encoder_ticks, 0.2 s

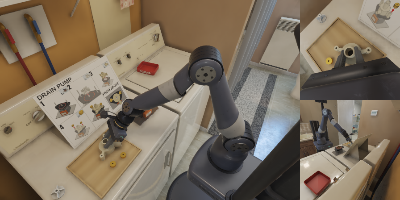R joints -31 36 92 52 27 103, 497 351 60, 28 57 -77, 91 -42 1, 29. Torso joints 511. Camera 42 553 757, 49 -54 -69, -75 -67 0
1700,2459,3095,2640,2352,3222,29,511

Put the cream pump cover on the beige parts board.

1701,2465,3097,2652,2349,3209,2,511
